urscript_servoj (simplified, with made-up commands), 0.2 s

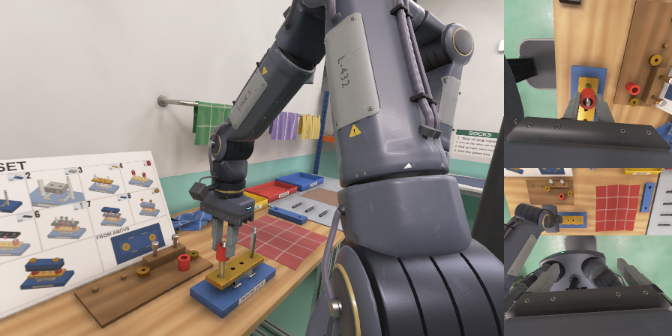R joints -26 1 20 79 -16 114 41, 283 -126 485, 0 0 -100, 0 -100 0, 110. L joints -58 42 -37 109 8 45 105, 388 28 121, 0 0 -100, 100 -9 0, 28. Torso joints 513. Base. Camera 87 443 406, 50 -84 -20, -84 -53 9
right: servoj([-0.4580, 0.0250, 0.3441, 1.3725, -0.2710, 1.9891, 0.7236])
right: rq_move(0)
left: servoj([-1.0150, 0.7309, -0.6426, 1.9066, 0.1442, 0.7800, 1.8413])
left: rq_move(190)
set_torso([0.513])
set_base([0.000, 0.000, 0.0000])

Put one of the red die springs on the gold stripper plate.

left: servoj([-1.0065, 0.7401, -0.6371, 1.9097, 0.1481, 0.7663, 1.8367])
left: rq_move(252)
set_base([0.000, 0.000, 0.0001])
